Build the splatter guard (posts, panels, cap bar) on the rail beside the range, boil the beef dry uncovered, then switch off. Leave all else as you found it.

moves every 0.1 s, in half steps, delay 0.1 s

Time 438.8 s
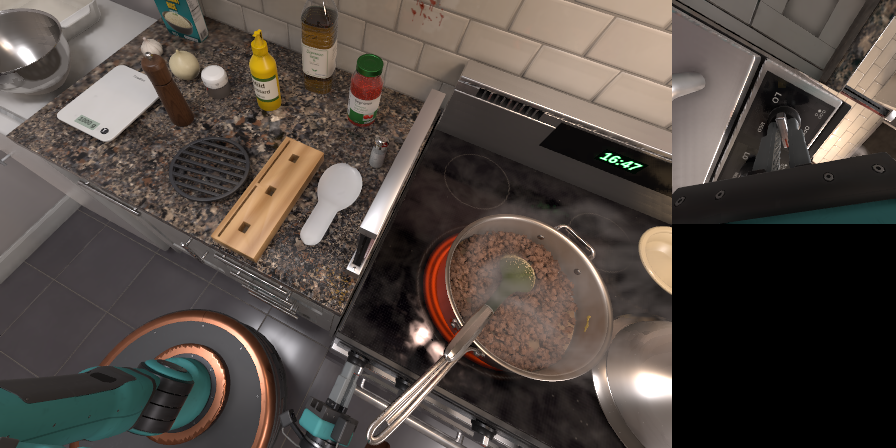C564 R518667251546500589441425530011

hold
hold
hold
hold
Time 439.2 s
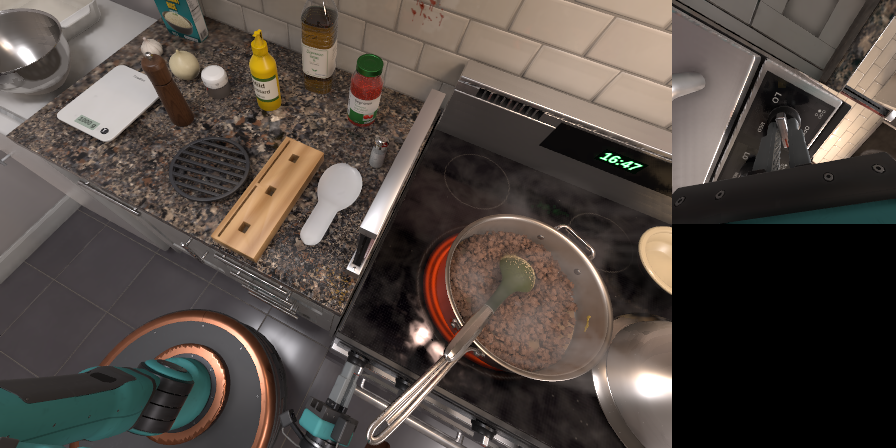C564 R518667251546500589441425530011

hold
hold
hold
hold
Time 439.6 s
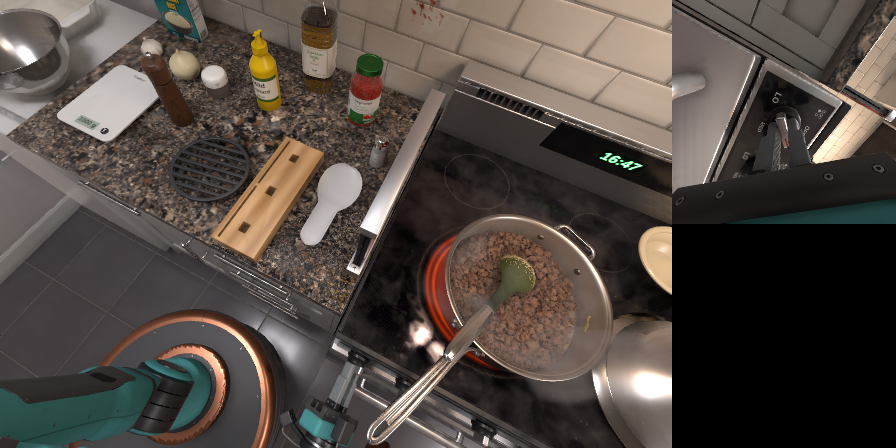C564 R518667251546500589441425530011

hold
hold
hold
hold
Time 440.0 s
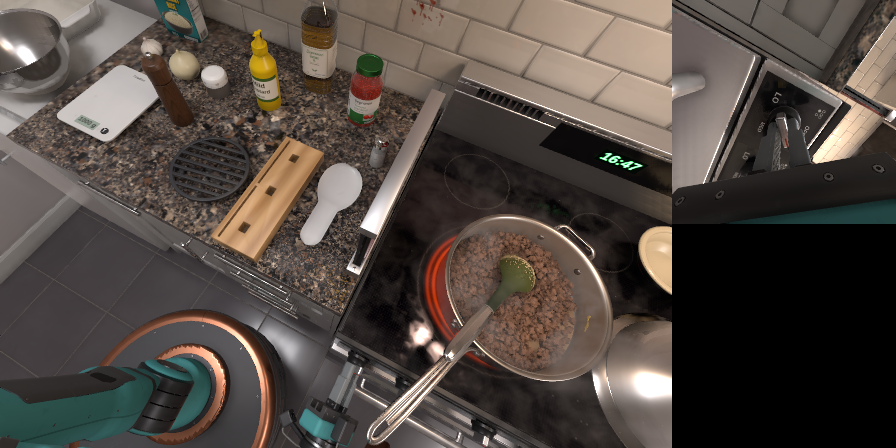C564 R518667251546500589441425530011

hold
hold
hold
hold
